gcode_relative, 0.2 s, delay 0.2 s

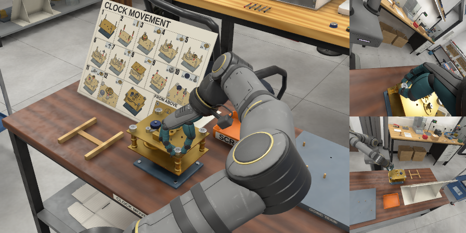R 412 153 118, 1 0 -100, -56 83 0, 11, tips 13 27 104, 20 50 105, 5 50 105. Base. Camera -143 -296 702, 63 52 -57, 63 -78 -1

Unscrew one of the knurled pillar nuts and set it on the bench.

G91 G1 X0.3 Y0.0 Z0.1 A0.0 B0.0 C0.6 S0.0
M100 (thumb) 0.2 -9.1 3.2
M100 (index) 1.1 3.2 1.3
M100 (middle) 0.2 3.3 1.2
